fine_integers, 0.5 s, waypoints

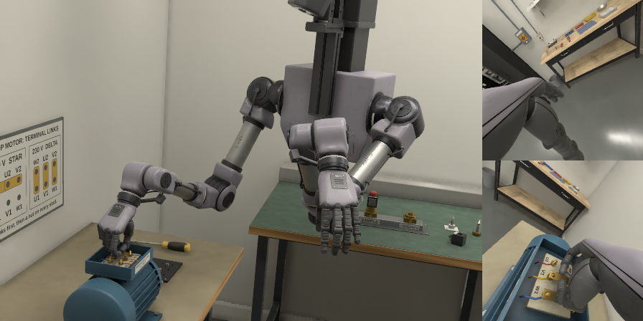R 575 -318 204, 0 0 -100, 99 16 0, 2, tips 15 33 109, 22 55 110, 5 45 65, -12 42 57, -28 40 52. L 565 263 422, 0 0 -100, -80 -61 0, 96, tips 15 12 123, 26 -105 124, 5 -106 125, -16 -106 122, -40 -102 103. Base. Camera 1650 746 883, -81 -53 -26, -56 83 7
57471,-31799,20377,20393,23875,19,203,1508,3314,10900,2160,5536,11008,500,4496,6477,-1167,4198,5693,-2758,3950,5226,56453,26274,42182,-28142,13956,-21,9600,1502,1196,12309,2592,-10541,12444,500,-10617,12530,-1612,-10634,12168,-3972,-10202,10319,0,0,0

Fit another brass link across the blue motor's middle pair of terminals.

57471,-31799,19377,20395,23881,15,73,1631,3795,10678,2164,5077,10786,500,4504,6479,-1154,4201,5685,-2718,3881,5281,56442,26274,42182,-28146,13953,-22,9600,1500,1194,12310,2592,-10540,12445,500,-10616,12531,-1612,-10633,12168,-3972,-10201,10319,2,-6,5
